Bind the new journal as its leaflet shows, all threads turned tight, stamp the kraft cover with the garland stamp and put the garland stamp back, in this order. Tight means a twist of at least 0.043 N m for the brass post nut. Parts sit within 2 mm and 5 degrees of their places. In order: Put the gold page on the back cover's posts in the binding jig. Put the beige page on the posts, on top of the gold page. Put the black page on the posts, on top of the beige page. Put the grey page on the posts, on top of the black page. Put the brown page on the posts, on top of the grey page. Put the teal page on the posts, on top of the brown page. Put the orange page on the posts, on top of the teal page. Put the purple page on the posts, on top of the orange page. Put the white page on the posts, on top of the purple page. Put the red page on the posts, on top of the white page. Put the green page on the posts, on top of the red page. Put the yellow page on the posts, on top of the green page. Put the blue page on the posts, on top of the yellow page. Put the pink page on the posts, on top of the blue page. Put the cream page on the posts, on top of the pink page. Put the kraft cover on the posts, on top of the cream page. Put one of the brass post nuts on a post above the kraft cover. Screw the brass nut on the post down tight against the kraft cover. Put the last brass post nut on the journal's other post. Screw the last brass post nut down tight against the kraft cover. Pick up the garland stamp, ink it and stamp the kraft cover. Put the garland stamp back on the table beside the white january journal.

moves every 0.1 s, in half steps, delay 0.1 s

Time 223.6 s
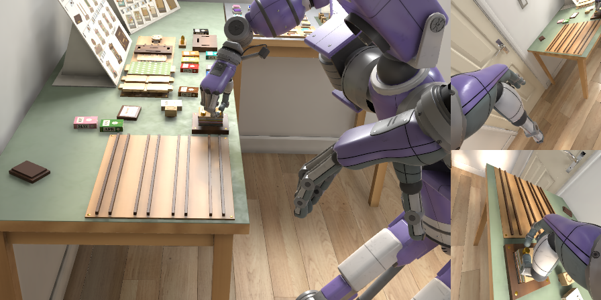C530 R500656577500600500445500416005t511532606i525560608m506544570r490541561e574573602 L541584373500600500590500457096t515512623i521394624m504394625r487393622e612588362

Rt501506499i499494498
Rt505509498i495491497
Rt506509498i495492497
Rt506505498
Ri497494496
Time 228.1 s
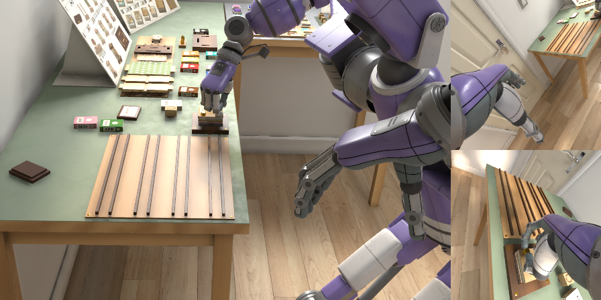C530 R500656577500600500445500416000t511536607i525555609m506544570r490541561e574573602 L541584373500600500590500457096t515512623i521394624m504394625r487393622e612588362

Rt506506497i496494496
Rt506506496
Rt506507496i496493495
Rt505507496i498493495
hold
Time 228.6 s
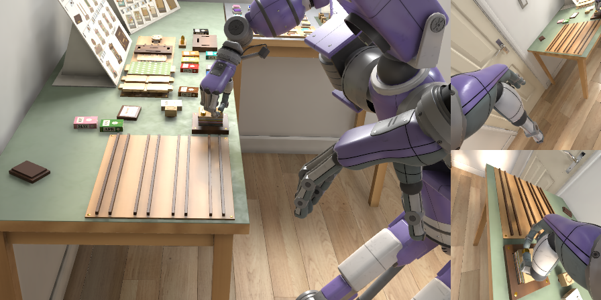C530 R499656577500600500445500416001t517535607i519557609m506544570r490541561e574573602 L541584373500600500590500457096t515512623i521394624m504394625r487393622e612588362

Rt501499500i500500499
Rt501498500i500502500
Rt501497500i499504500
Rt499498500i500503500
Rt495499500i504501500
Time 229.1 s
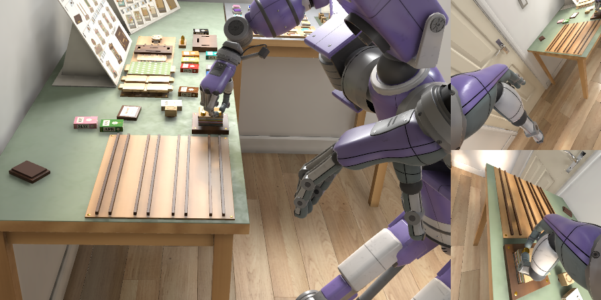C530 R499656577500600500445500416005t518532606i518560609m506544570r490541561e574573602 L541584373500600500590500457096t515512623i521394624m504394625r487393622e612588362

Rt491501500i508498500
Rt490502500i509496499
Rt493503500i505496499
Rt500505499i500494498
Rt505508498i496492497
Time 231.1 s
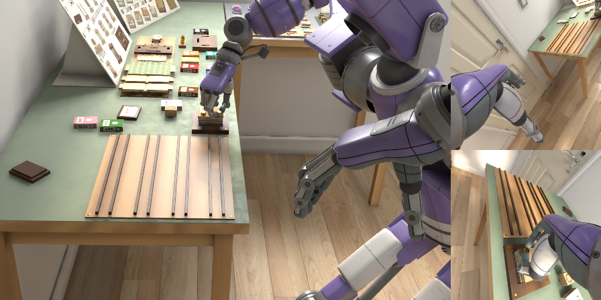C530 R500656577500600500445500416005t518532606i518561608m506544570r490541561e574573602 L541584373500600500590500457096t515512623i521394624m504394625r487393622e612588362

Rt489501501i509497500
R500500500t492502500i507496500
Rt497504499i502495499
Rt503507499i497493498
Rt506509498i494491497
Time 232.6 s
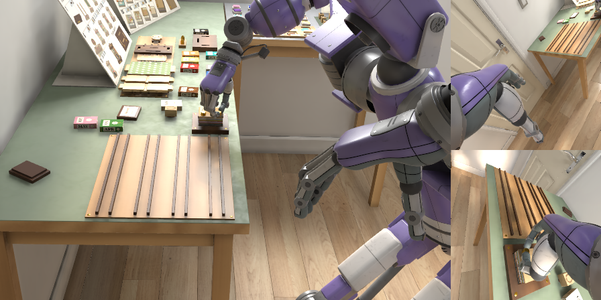C530 R499656577500600500445500416001t518534606i520557609m506544570r490541561e574573602 L541584373500600500590500457096t515512623i521394624m504394625r487393622e612588362

Rt501498500i499503499
Rt501497500i499504499
Rt498498500i501503500
Rt494500500i505501500
Rt490501500i508498500
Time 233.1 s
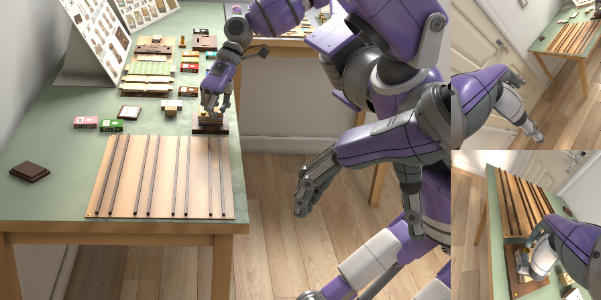C530 R500656577500600500445500416006t517531606i519561608m506544570r490541561e574573602 L541584373500600500590500457096t515512623i521394624m504394625r487393622e612588362

Rt490502500i508496500
Rt495503500i504495500
Rt501506499i499493498
Rt505509498i495491497
Rt506509498i495492497
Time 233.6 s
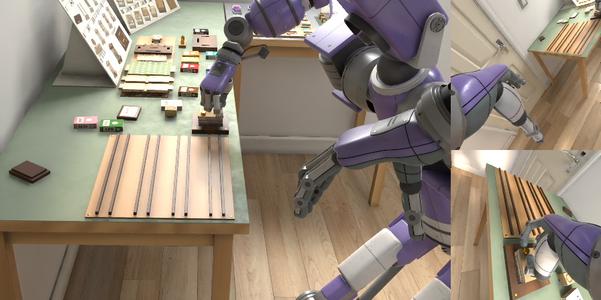C530 R500656577500600500445500416000t509536606i527555608m506544570r490541561e574573602 L541584373500600500590500457096t515512623i521394624m504394625r487393622e612588362

Rt506505498i496494497
hold
Rt507505497i496494496
hold
Rt507506496i496494495
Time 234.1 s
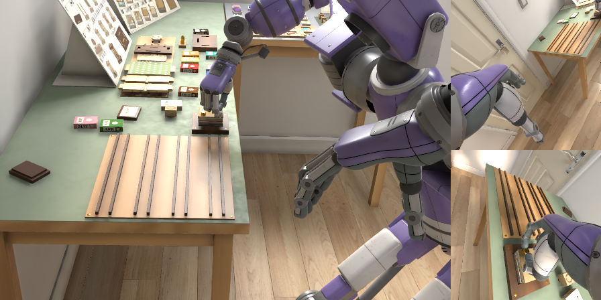C530 R499656577500600500445500416000t512536607i524556609m506544570r490541561e574573602 L541584373500600500590500457096t515512623i521394624m504394625r487393622e612588362

Ri497493495
Rt506507496
Ri499492496
hold
Rt501499500i499501500
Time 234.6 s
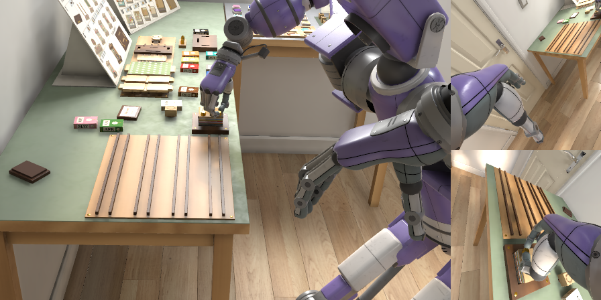C530 R499656577500600500445500416002t517534607i519558609m506544570r490541561e574573602 L541584373500600500590500457096t515512623i521394624m504394625r487393622e612588362

Rt501497499i500504499
Rt499497500
Rt496499500i504502500
Rt491501500i507499500
Rt490502500i509496500
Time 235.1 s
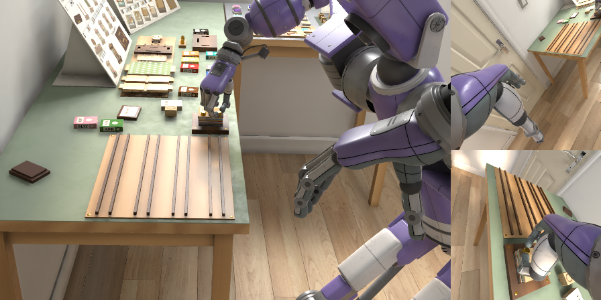C530 R500656577500600500445500416006t515532606i521561609m506544570r490541561e574573602 L541584373500600500590500457096t515512623i521394624m504394625r487393622e612588362

Rt493503500
Rt499505500i501494499
Rt504508499i496492498
Rt506509498i494491497
Rt506505498
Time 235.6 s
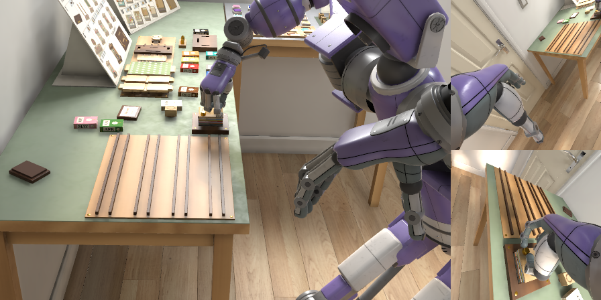C530 R500656577500600500445500416000t509537607i526555608m506544570r490541561e574573602 L541584373500600500590500457096t515512623i521394624m504394625r487393622e612588362

hold
Rt506505497i497493496
Rt506506497
Rt506506496i497493495
Rt507507496i497493495
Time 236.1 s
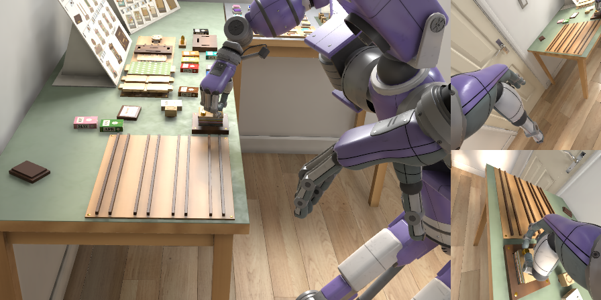C530 R499656577500600500445500416000t512535607i523556610m506544570r490541561e574573602 L541584373500600500590500457096t515512623i521394624m504394625r487393622e612588362

hold
Rt506507496
hold
Rt501499500i499500499
Rt500498500i499503499
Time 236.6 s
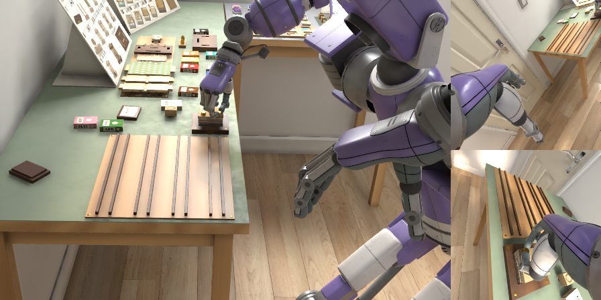C530 R499656577500600500445500416001t519534606i519557609m506544570r490541561e574573602 L541584373500600500590500457096t515512623i521394624m504394625r487393622e612588362

Rt500497500i499504499
Rt497498499i502503499
Rt493500500i506500500
R500500500t490502500i509497500
Rt491502500i508496500
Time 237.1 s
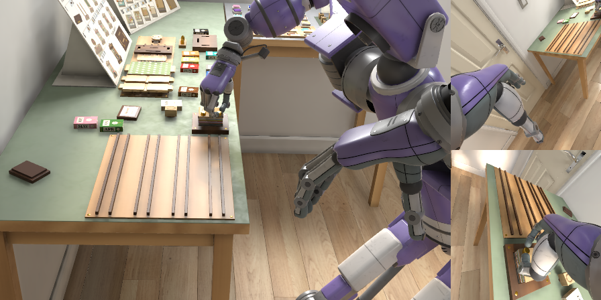C530 R500656577500600500445500416006t514532606i523561608m506544570r490541561e574573602 L541584373500600500590500457096t515512623i521394624m504394625r487393622e612588362

Rt496504500i503495500
Rt502506499i498493498
Rt506509498i495491497
Rt507506499i495493497
Rt506505498
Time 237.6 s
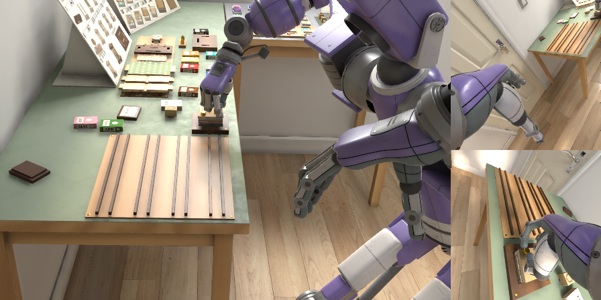C530 R500656577500600500445500416000t509537606i527554608m506544570r490541561e574573602 L541584373500600500590500457096t515512623i521394624m504394625r487393622e612588362

hold
Rt506506497i496494496
Rt506506497
Rt507506496i496494495
Ri497493495
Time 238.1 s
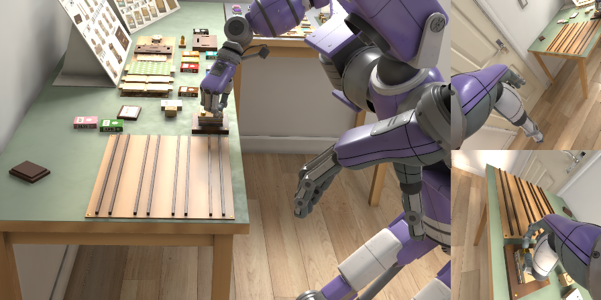C530 R500656577500600500445500416000t513535607i523556609m506544570r490541561e574573602 L541584373500600500590500457096t515512623i521394624m504394625r487393622e612588362

Rt505507496
Rt504507497i499492496
Rt501499500i498499499
Rt501498500i499502499
Rt501497499i500504499
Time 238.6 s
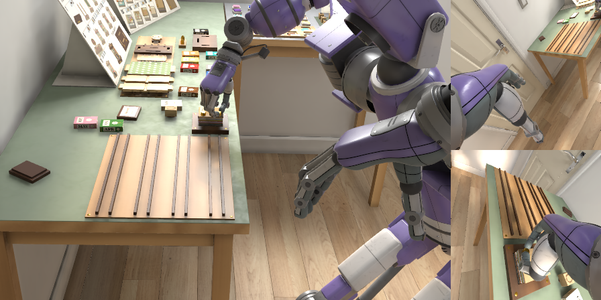C530 R499656577500600500445500416003t518534607i518558609m506544570r490541561e574573602 L541584373500600500590500457096t515512623i521394624m504394625r487393622e612588362

Rt499498500i501503500
Rt495499500i505501500
Rt491501500i508498500
Rt490502500i509496500
Rt494503500i505496499
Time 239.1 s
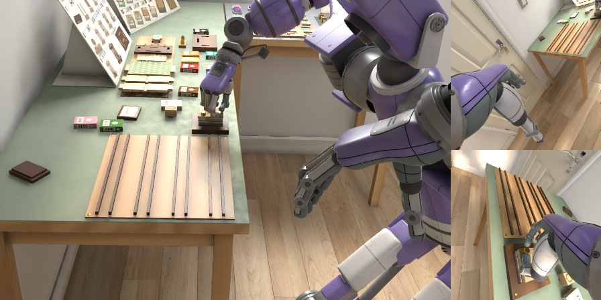C530 R500656577500600500445500416005t511532606i525560608m506544570r490541561e574573602 L541584373500600500590500457096t515512623i521394624m504394625r487393622e612588362

Rt500506500i500494499
Rt504508498i495492497
Rt506509498i494491497
Rt506505498i496494497
hold
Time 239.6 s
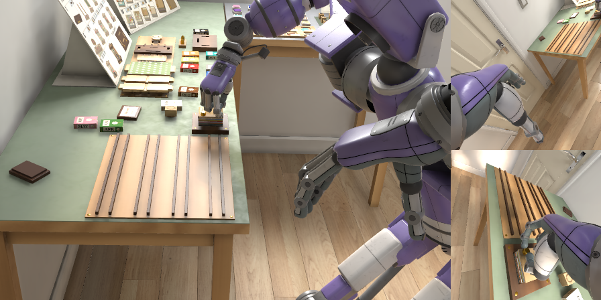C530 R500656577500600500445500416000t509537607i525555609m506544570r490541561e574573602 L541584373500600500590500457096t515512623i521394624m504394625r487393622e612588362

Rt507505497i497494496
Ri496494496
Rt506506497
Rt506506496i496493495
Rt506507496
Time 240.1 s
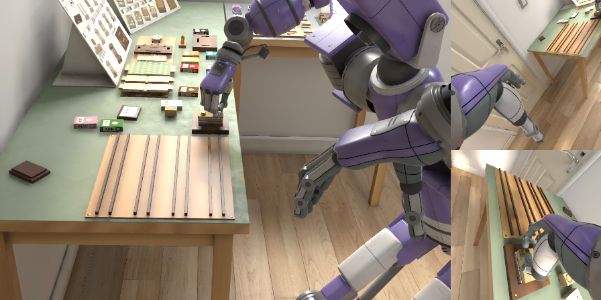C530 R500656577500600500445500416000t514535607i523557609m506544570r490541561e574573602 L541584373500600500590500457096t515512623i521394624m504394625r487393622e612588362

Ri498492495
Rt504508497i500492496
Rt501499500i499501499
Rt500497500i499504499
hold
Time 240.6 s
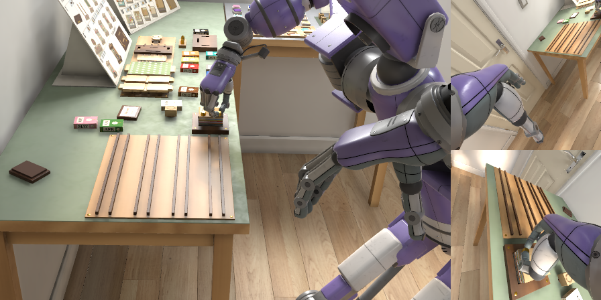C530 R499656577500600500445500416002t519534607i518559609m506544570r490541561e574573602 L541584373500600500590500457096t515512623i521394624m504394625r487393622e612588362

Rt496498500i503502500
Rt492500500i507499500
Rt489501500i509497500
Rt492502500i507495500
Rt497504499i502495499
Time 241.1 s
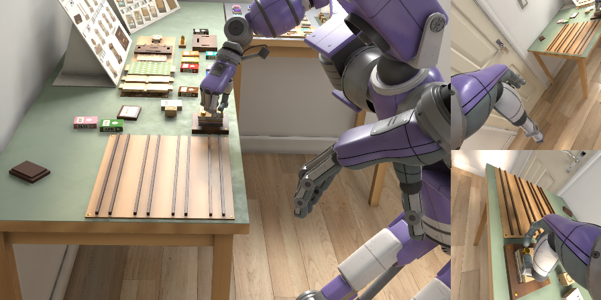C530 R500656577500600500445500416004t509533606i526559608m506544570r490541561e574573602 L541584373500600500590500457096t515512623i521394624m504394625r487393622e612588362

Rt503507499i497492498
Rt506509498i494491497
Rt507506499
hold
Rt506506497i497494496
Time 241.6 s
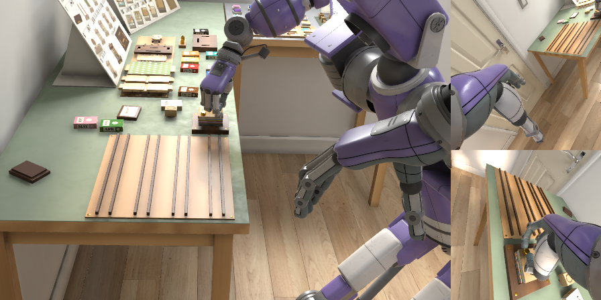C530 R500656577500600500445500416000t510536607i524555610m506544570r490541561e574573602 L541584373500600500590500457096t515512623i521394624m504394625r487393622e612588362

Rt506506496
Rt506506496i497493495
Rt506506496i497493495
Rt506507496i497493495
hold
